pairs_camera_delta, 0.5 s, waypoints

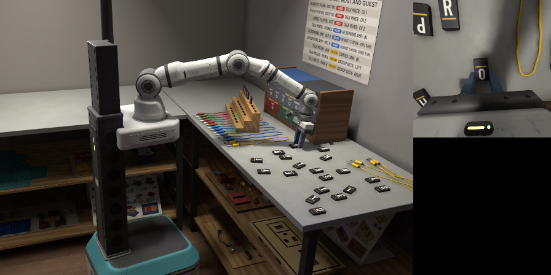R 433 31 2044, -16 93 34, -32 -37 87, 31. Base. Camera 796, 3 -93 -38

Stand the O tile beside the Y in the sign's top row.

position x=-10 y=-52 z=+18 rotation rx=+4.4 ry=+2.6 rz=-4.7 grip=-9
